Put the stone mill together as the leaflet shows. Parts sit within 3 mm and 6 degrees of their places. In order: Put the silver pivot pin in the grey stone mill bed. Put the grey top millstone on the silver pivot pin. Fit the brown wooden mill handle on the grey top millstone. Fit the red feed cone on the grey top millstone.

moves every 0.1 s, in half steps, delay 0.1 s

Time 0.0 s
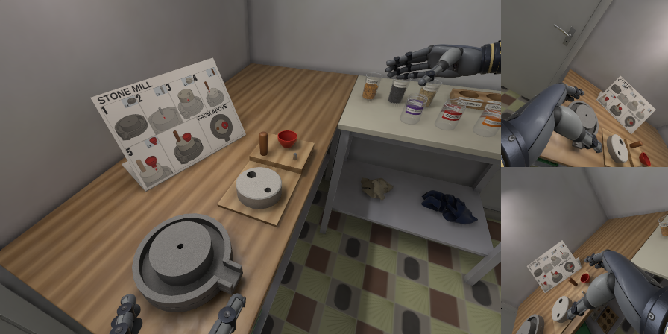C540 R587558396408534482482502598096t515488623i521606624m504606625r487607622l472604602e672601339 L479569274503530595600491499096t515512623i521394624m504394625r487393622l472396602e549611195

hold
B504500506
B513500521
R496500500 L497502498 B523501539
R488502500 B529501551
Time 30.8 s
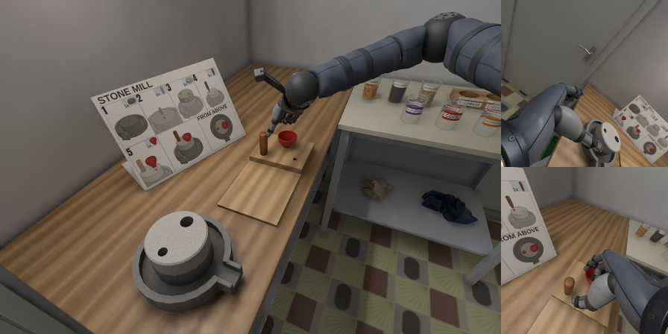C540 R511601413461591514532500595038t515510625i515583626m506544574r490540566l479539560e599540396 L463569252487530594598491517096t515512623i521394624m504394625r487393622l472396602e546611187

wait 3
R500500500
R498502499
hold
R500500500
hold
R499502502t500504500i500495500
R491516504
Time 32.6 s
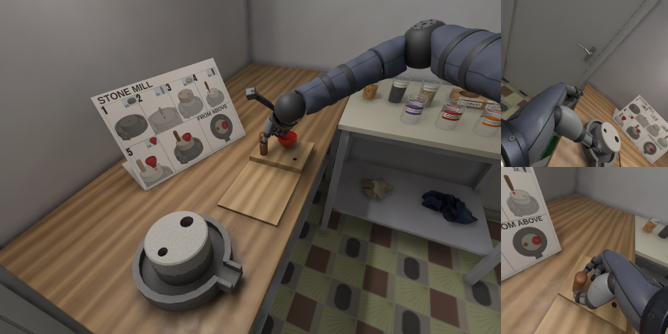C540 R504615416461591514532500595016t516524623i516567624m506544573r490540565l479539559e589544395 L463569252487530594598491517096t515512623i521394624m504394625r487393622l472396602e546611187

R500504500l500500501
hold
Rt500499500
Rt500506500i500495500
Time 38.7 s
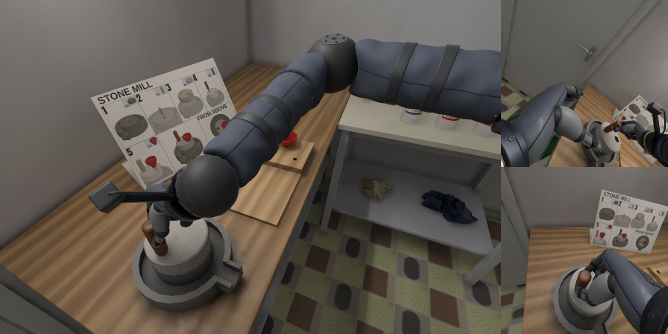C540 R452595314463591483454498589012t515528624i515565625m507545563r490543556l478542551e533539361 L463569252487530594598491517096t515512623i521394624m504394625r487393622l472396602e546611187

R502512501
hold
hold
R500504500
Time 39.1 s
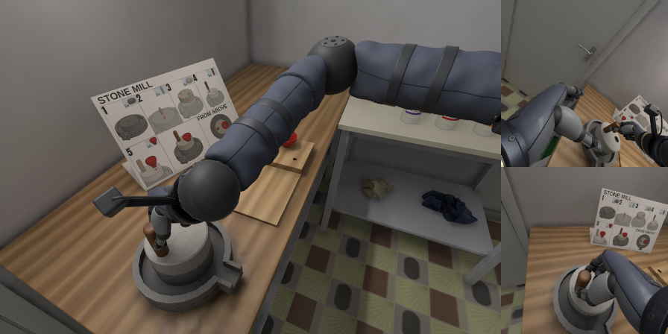C540 R453596314463591483454498589012t515528624i515564625m507545563r490543556l478542551e533540361 L463569252487530594598491517096t515512623i521394624m504394625r487393622l472396602e546611187

hold
hold
R500502500t500509498i502491498
R500500500t500503499i501497499
Rt500499500i500501500
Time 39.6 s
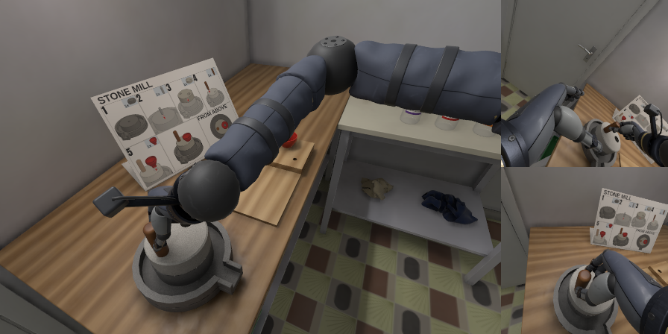C540 R453596314463591483454498589012t515528624i516565625m507545563r490543556l478542551e533540361 L463569252487530594598491517096t515512623i521394624m504394625r487393622l472396602e546611187

Rt500498500i499502500
Rt500497500i500503500
Rt500496500i500504500
Rt500494500i500506500m500499505r500498504l500499502
R501496498t500496500i500504500m500498507r500499504l501498506
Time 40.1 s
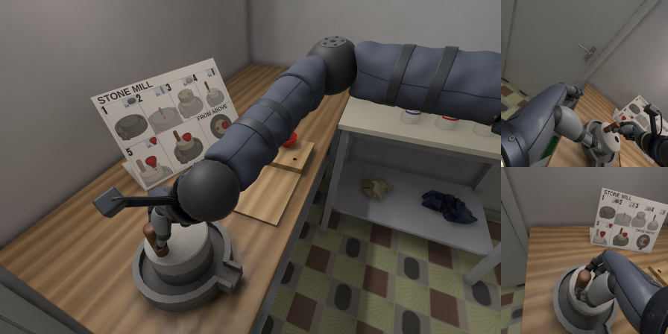C540 R453596314463591483454498589020t515523624i515571625m507544564r490542557l478541552e533540361 L463569252487530594598491517096t515512623i521394624m504394625r487393622l472396602e546611187

R501474498t500490500i500511500m500498507r500498507l500499504
R500448500t500483500i500517500m500500506
R503432504t500477500i500523500r500501503l500500502
R505424507500504500500t500481500i500518500m500501503r500500502e506462506
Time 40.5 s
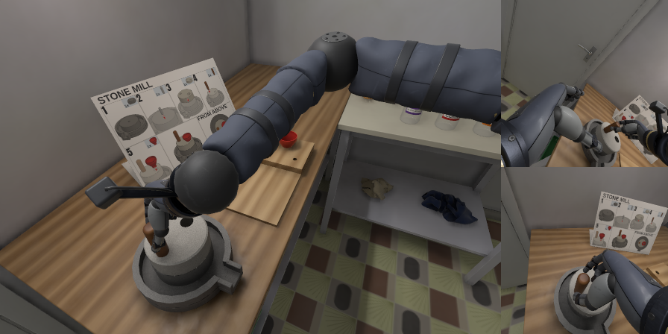C540 R453586314463591483454498589047t515505624i515590626m507543573r490541563l478540556e534536362 L463569252487530594598491517096t515512623i521394624m504394625r487393622l472396602e546611187

R513414519500508500500r500500502e509454508
R519402527500512500500l501500501e517450514
R523398532500514500500r500500501l501500501e518452513
R525398533500514500500e519452511
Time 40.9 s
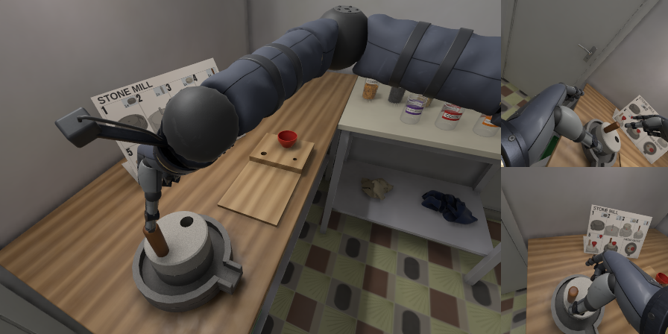C540 R456568319461591486460498592063t515494624i515600626m507544574r490541565l478540558e537526364 L463569252487530594598491517096t515512623i521394624m504394625r487393622l472396602e546611187

R526402535500514500500l500499501e521456512
R528404541500516500500e524458514
R535414552500518500500e530462519
R543426563500518500500e538466526
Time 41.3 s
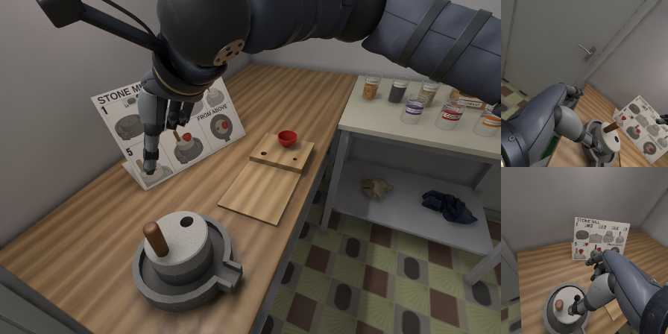C540 R462546328459591490472498596063t515494624i515600626m507544574r490541566l478539559e543516368 L463569252487530594598491517096t515512623i521394624m504394625r487393622l472396602e546611187

R550446574499518497500e554462535
R557464583499518497500e569460541
R561484587500516500500e572482547
R563500588500516500500e570508551
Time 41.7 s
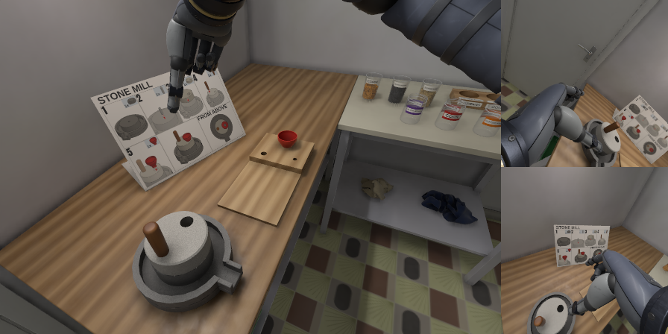C540 R474536345459591495485498599063t515494624i515600626m507544574r490541566l478539559e557510377 L463569252487530594598491517096t515512623i521394624m504394625r487393622l472396602e546611187

R560512589500516500500e567522549
R558518588500514500500e568526546
R560520589501514498500
R561518587500516500500
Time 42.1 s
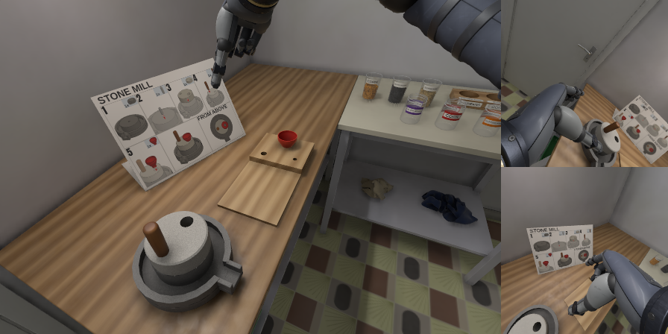C540 R489539367459591500497499600063t515494624i515600626m507544574r490541566l478539559e573516387 L463569252487530594598491517096t515512623i521394624m504394625r487393622l472396602e546611187

R561518587500516500500
R561518587501514498500
R559522586500514500500
R558530585500516500500
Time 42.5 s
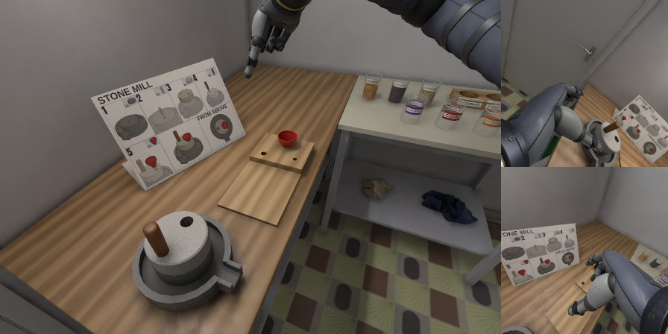C540 R501543384459591504507499600063t515494624i515600626m507544574r490541566l478539559e589525394 L463569252487530594598491517096t515512623i521394624m504394625r487393622l472396602e546611187

R557540583500516500500
R553550578498516499500
R549564571498516499500
R544574564500518500500
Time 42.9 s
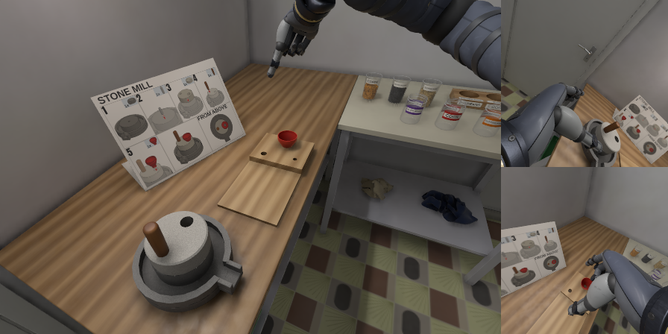C540 R513553403459591508519500598063t515494624i515600626m507544574r490541566l478539559e603535396 L463569252487530594598491517096t515512623i521394624m504394625r487393622l472396602e546611187

R539582554503518499500
R532590545501516498500
R526596540500514500500
R523600533500516500500
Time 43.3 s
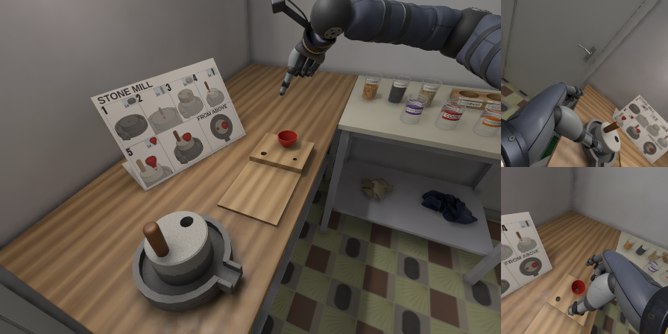C540 R522575415461591514533500594063t515494624i515600626m507544574r490541566l478539559e612540395 L463569252487530594598491517096t515512623i521394624m504394625r487393622l472396602e546611187

R522602531500516500500
R521602528500514500500
R519598527500514500500
R517590523500512500500
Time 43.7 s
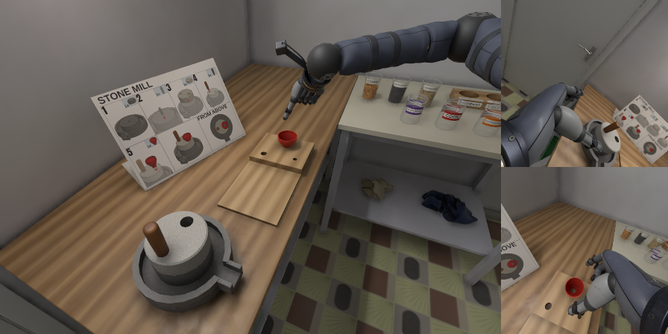C540 R527595421463591518542500591063t515494624i515600626m507544574r490541566l478539559e613541395 L463569252487530594598491517096t515512623i521394624m504394625r487393622l472396602e546611187

R510572515500508500500
R505550507
R503526502
R502508501
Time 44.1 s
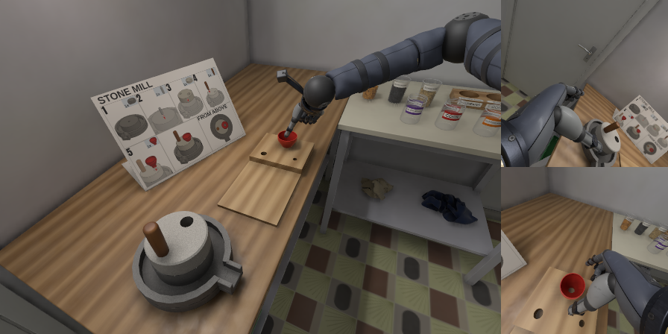C540 R529609425464591519547500588063t515494624i515600626m507544574r490541566l478539559e610541395 L463569252487530594598491517096t515512623i521394624m504394625r487393622l472396602e546611187

hold
hold
R492518502500502500500t500505500i500496500
R485536506499502502500t500506500
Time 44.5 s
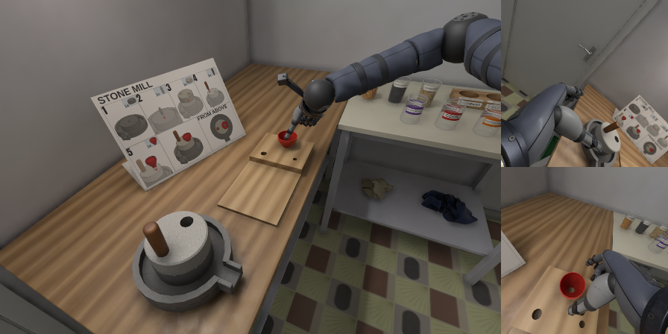C540 R528611425464591520547500588061t515495624i515598626m507544574r490541566l478539559e609541395 L463569252487530594598491517096t515512623i521394624m504394625r487393622l472396602e546611187

R484536507i500496500
R487528507t500503500
R491522504t500508501i500493501m500500498r500500498l501501499
R494520503t500499500i500499500m499500500r500500501l501500500
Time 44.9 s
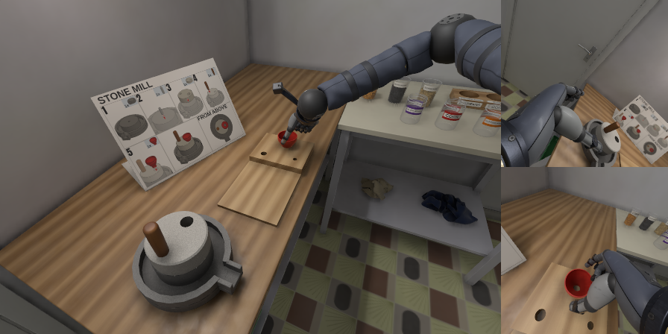C540 R525617426463591519547500588053t515500624i515594626m507544574r490541566l478539559e603541396 L463569252487530594598491517096t515512623i521394624m504394625r487393622l472396602e546611187

Rt500498500r500500501
R499502502i500503499m500500501
hold
hold
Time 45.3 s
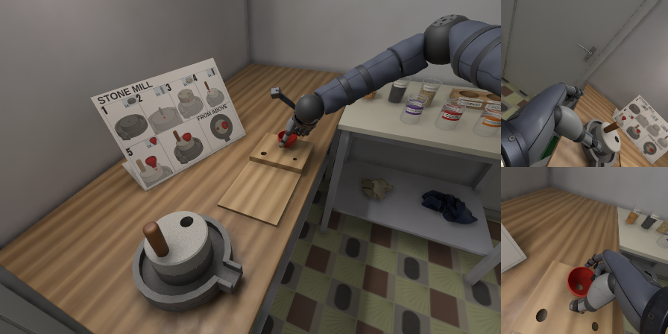C540 R524620427463591519547500588053t515500625i515593626m506544574r490540566l479539559e602541396 L463569252487530594598491517096t515512623i521394624m504394625r487393622l472396602e546611187

Rt500503500i500496500
Rt500504500i500495500
Rt500504500i500495500
Rt500504500i500495500
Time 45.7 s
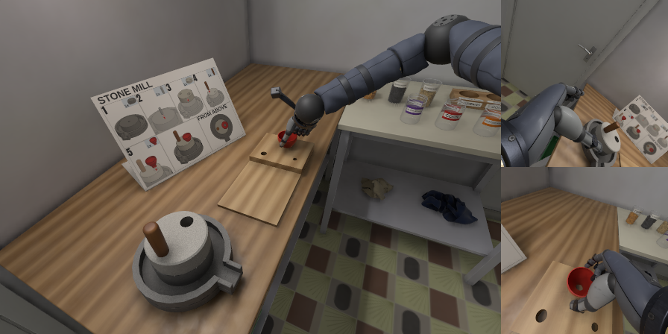C540 R525620427463591519547500588048t515504625i515589625m506544574r490540566l479539559e602541396 L463569252487530594598491517096t515512623i521394624m504394625r487393622l472396602e546611187

Rt500504500i500495500
Rt500504500i500495500
Rt500499500i500499500
Rt500503500i500496500m500500499r500500499
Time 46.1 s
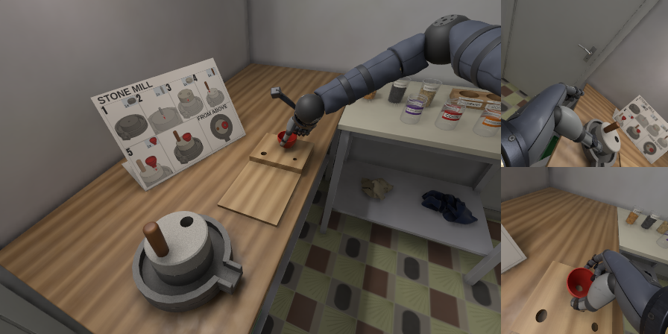C540 R525619427463591519547500588044t515506625i515585625m506544574r490540566l479539559e602541396 L463569252487530594598491517096t515512623i521394624m504394625r487393622l472396602e546611187

Rm500500497r500500497l500501498
Rt500504500i500496500l500500498
Rt500504500i500496500m500500497r500500497l500500497
Ri500495500m500500497r500500497l500501498
Rr500501498
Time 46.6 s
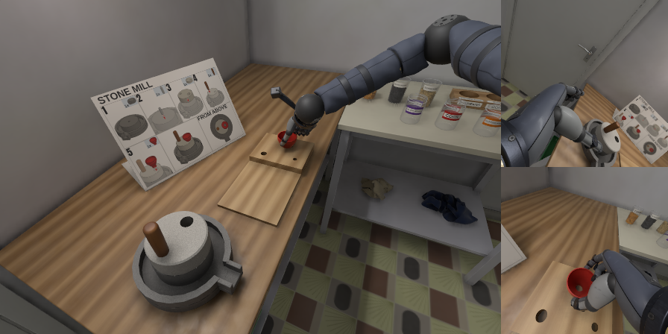C540 R525619427463591519547500588042t515507624i515584625m506544570r490540562l479540556e602541396 L463569252487530594598491517096t515512623i521394624m504394625r487393622l472396602e546611187

R500496500t500504500
R500480500
R499460497
R494450490500498500500
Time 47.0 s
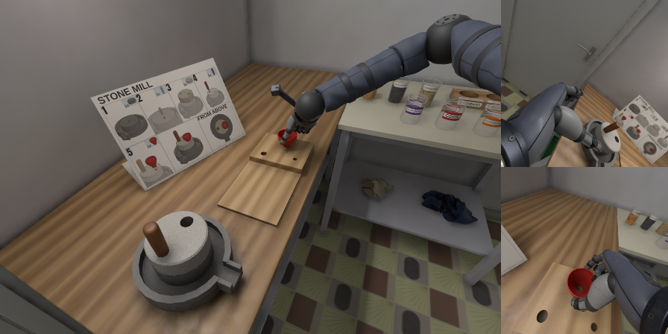C540 R524614426463591519547500588042t515507624i515584625m506544569r490541561l479540556e604541396 L463569252487530594598491517096t515512623i521394624m504394625r487393622l472396602e546611187

R485448478500494500500
R470454456500488500500
R457462434500482500500
R448464425500480500500
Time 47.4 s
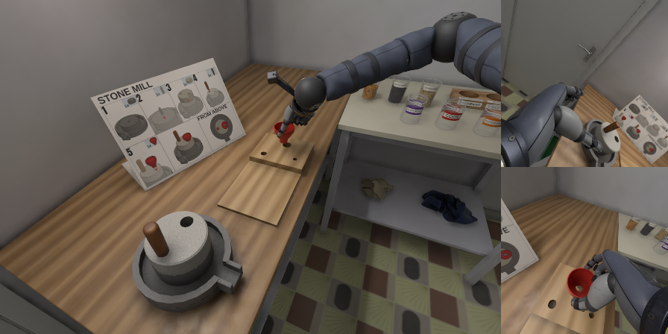C540 R517604415462591515538500593042t515507624i515584625m506544569r490541561l479540556e603540396 L463569252487530594598491517096t515512623i521394624m504394625r487393622l472396602e546611187

R446464421500478500500
R446466421500478500500
R447470419500478500500e449486497 Le500500500
R445474418500478500500
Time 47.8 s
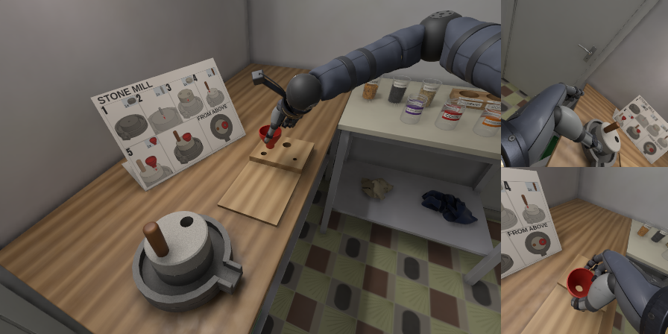C540 R505597397460591509522500598042t515507624i515584625m506544569r490541561l479540556e594538395 L463569252487530594598491517096t515512623i521394624m504394625r487393622l472396602e546611187

R445476418500480500500
R443480417498478499500
R443480417498478499500
R445480418500478500500e436486482
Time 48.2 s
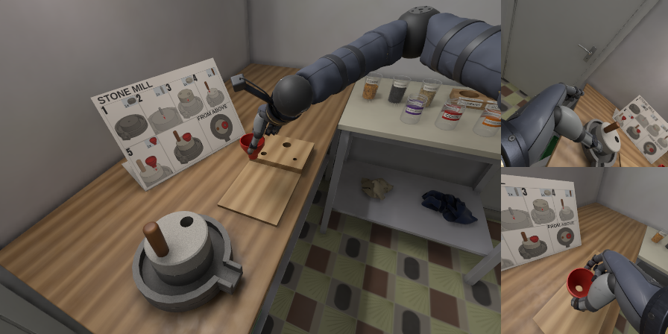C540 R493593381459591503508500600042t515507624i515584625m506544569r490541561l479540556e580536393 L463569252487530594598491517096t515512623i521394624m504394625r487393622l472396602e546611187

R445480418499478502500e437482478
R445480418499478502500e435484473
R445480418500480500500e436488471 Le498502499
R443484417500480500500e434488467
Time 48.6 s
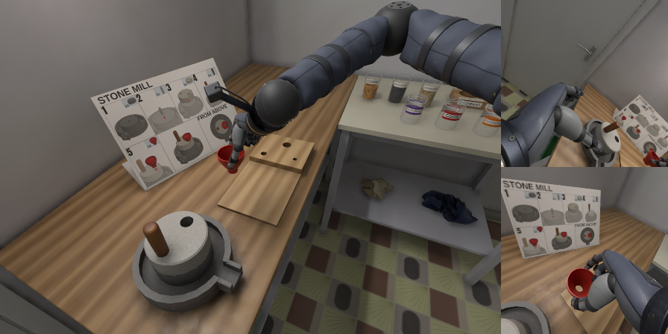C540 R479588360459591495489500599042t515507624i515584625m506544569r490541561l479540556e565533388 L463569252487530594598491517096t515512623i521394624m504394625r487393622l472396602e545611187

R443490417499478502500
R443494417499478502500
R443496417500478500500
R446498421500480500500e444494457
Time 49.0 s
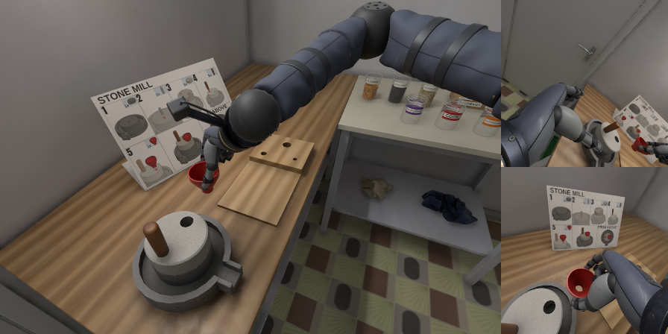C540 R468587344460591489475500597042t515507624i515584625m506544569r490541561l479540556e551532379 L463569252487530594598491517096t515512623i521394624m504394625r487393622l472396602e546611187

R452500430499482502500e452496459
R467512452499486502500e467502470
R484524475
R495518493500498500500
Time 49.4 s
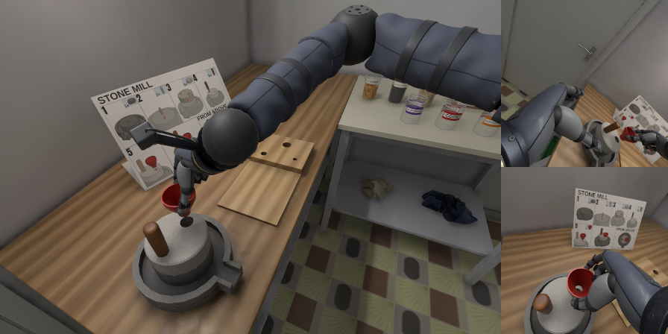C540 R460590332461591485465500594042t515507624i515584625m506544569r490541561l479540556e543532372 L463569252487530594598491517096t515512623i521394624m504394625r487393622l472396602e546611187

R500508500
hold
hold
hold
hold
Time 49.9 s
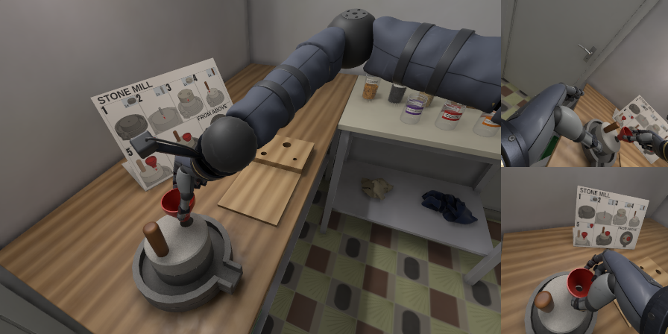C540 R460591332461591485465500594042t515507624i515584625m506544569r490541561l479540556e543532372 L463569252487530594598491517096t515512623i521394624m504394625r487393622l472396602e546611187

R503506499
R504512497
R504518497
R504520497
R503520499
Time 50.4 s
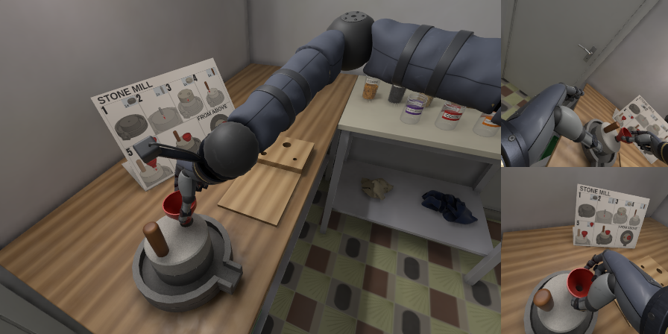C540 R461594332461591485465500594042t515507624i515584625m506544569r490541561l479540556e543534372 L463569252487530594598491517096t515512623i521394624m504394625r487393622l472396602e546611187

R500518500
R500518500
R500518500
R500512500
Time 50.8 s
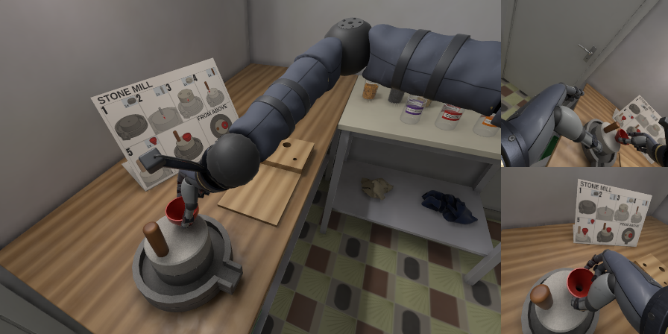C540 R461598332461591485465500594042t515507624i515584625m506544569r490541561l479540556e542537372 L463569252487530594598491517096t515512623i521394624m504394625r487393622l472396602e546611187

R500504500
hold
hold
R500498500t500502500i501498500
Rt501500500i500499500
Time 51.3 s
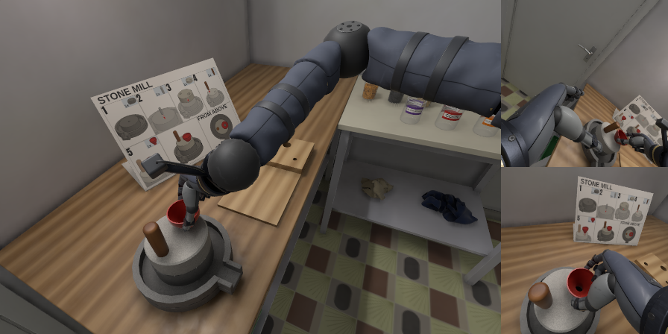C540 R461599332461591485465500594042t515507624i515584625m506544569r490541561l479540556e542537372 L463569252487530594598491517096t515512623i521394624m504394625r487393622l472396602e546611187

R500496500t500498500i500502500
Rt500497500i500503500
Rt500496500i500504500
Rt500495500i500507500m500500501r500500501l500500501
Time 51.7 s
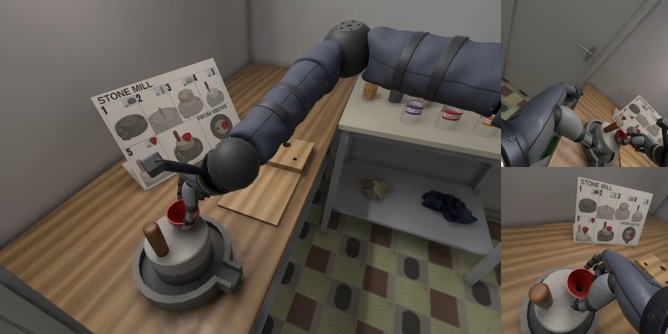C540 R461598332461591485465500594048t515503624i515588625m506544569r490541561l479540556e542537372 L463569252487530594598491517096t515512623i521394624m504394625r487393622l472396602e546611187

Rt500498500m500500503r500500502l500499502
R502486501t500499500m500500504l500499503
R503462502m500500504r500500502
R516442509r500500502e517470514
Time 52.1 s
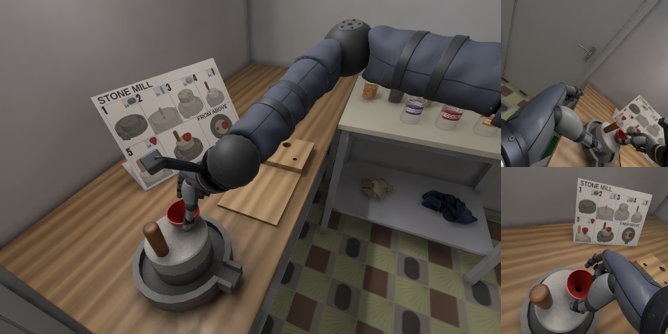C540 R461593332461591485465500594052t515501624i515593625m506544573r490541564l478539558e543535372 L463569252487530594598491517096t515512623i521394624m504394625r487393622l472396602e546611187

R532432520l501500501e534464529
R544426527r500499501e545466534
R551426531r500499501e551468536
R550430533
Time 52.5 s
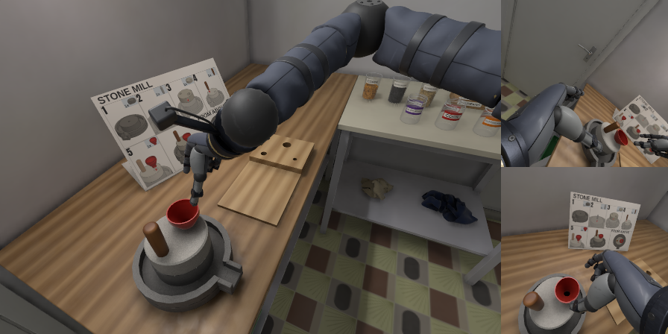C540 R471577339461591485465500594052t515501624i515593625m506544574r490540565l479539559e552528379 L463569252487530594598491517096t515512623i521394624m504394625r487393622l472396602e546611187

R547436531
R541450525
R530464519
R517480510
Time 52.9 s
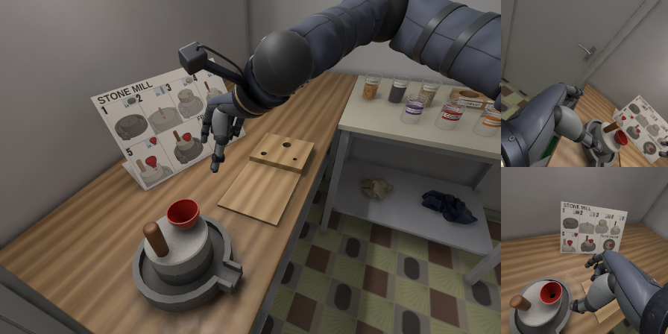C540 R479567343461591485465500594052t515501624i515593625m506544574r490540566l479539559e562525385 L463569252487530594598491517096t515512623i521394624m504394625r487393622l472396602e546611187

R507490504
hold
R500500500
hold
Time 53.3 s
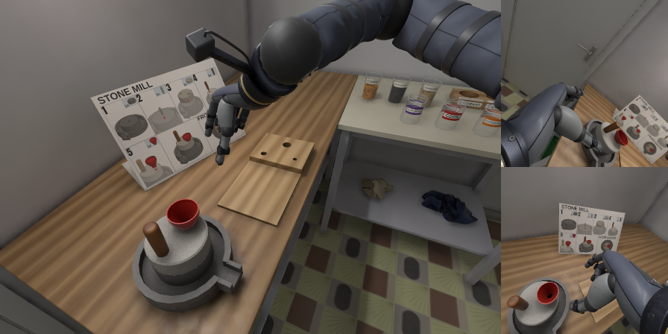C540 R480566344461591485465500594052t515501624i515593625m506544574r490540566l479539559e563524385 L463569252487530594598491517096t515512623i521394624m504394625r487393622l472396602e546611187

hold
hold
hold
hold
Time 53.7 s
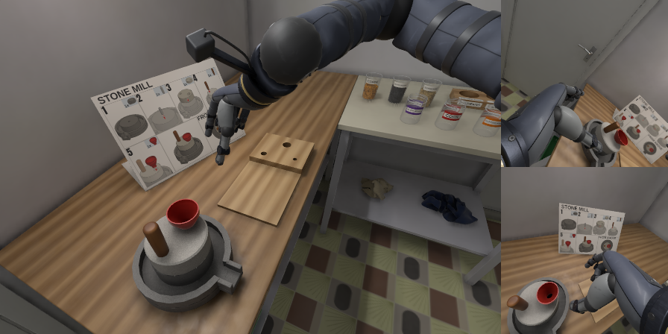C540 R480566344461591485465500594052t515501624i515593625m506544574r490540566l479539559e563524385 L463569252487530594598491517096t515512623i521394624m504394625r487393622l472396602e546611187

hold
hold
hold
hold
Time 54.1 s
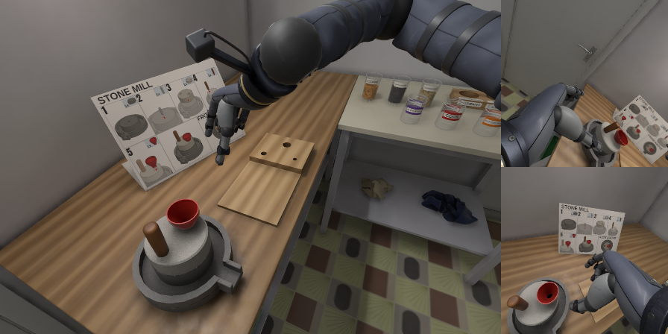C540 R480566344461591485465500594052t515501624i515593625m506544574r490540566l479539559e563524385 L463569252487530594598491517096t515512623i521394624m504394625r487393622l472396602e546611187

done
